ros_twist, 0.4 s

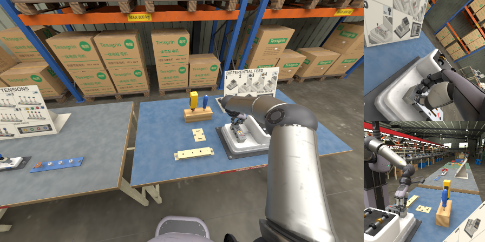R 613 -285 122, 1 0 -100, 20 -98 1, 11, tips 12 27 104, 20 51 105, 5 51 104, -9 33 51. Base. Camera 131 2 653, 67 3 -74, 5 -100 0

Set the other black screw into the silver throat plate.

twist: {linear: {x: -0.045, y: 0.059, z: 0.059}, angular: {x: 0.00, y: 0.00, z: 0.00}}
gripper: {position: 0.013}
thumb: {thumb_x: 0.000, thumb_y: -0.004, thumb_z: 0.000}
index: {index_x: 0.000, index_y: 0.002, index_z: 0.000}
middle: {middle_x: 0.000, middle_y: 0.004, middle_z: 0.002}
ring: {ring_x: 0.000, ring_y: -0.001, ring_z: 0.008}
cmd_vel: {linear: {x: 0.000, y: 0.000}, angular: {z: 0.000}}
